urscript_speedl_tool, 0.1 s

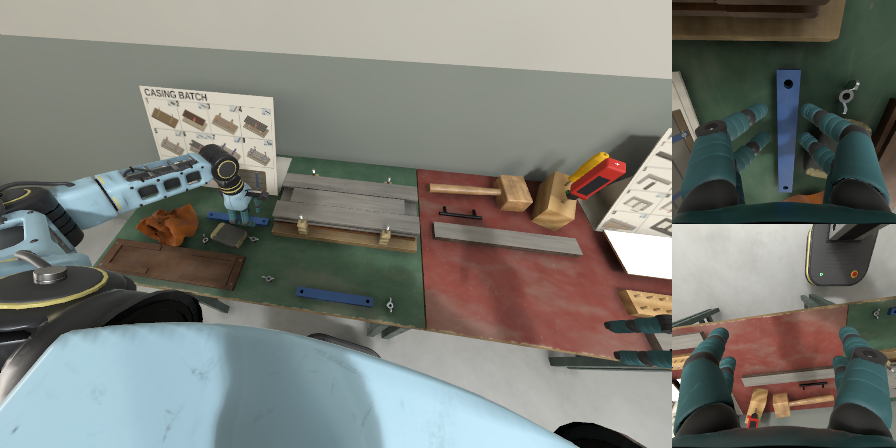R 439 328 6, 0 100 0, -96 0 27, 112, tips 19 -66 131, 19 66 131, -19 66 131, -19 -66 131. L -273 589 398, 0 100 0, -14 0 -99, 34, tips 18 25 131, 19 -25 131, -19 -25 131, -19 25 131. Base. Head 16 58. Camera 619, 0 85 53, 100 0 0

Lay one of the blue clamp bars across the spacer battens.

speedl(in_tool([0.000, 0.000, 0.000, 0.00, 0.00, 0.00]), a=5) # right
rq_move(0) # right
set_thumb([0.000, 0.000, 0.000]) # right
set_index([0.000, 0.000, 0.000]) # right
set_middle([0.000, 0.000, 0.000]) # right
set_ring([0.000, 0.000, 0.000]) # right
speedl(in_tool([-0.003, 0.007, 0.022, 0.00, 0.00, 0.00]), a=5) # left
rq_move(177) # left
set_thumb([0.000, 0.000, 0.000]) # left
set_index([0.000, 0.000, 0.000]) # left
set_middle([0.000, 0.000, 0.000]) # left
set_ring([0.000, 0.000, 0.000]) # left
set_base([0.000, 0.000, 0.00])
set_head([0.00, 0.00])
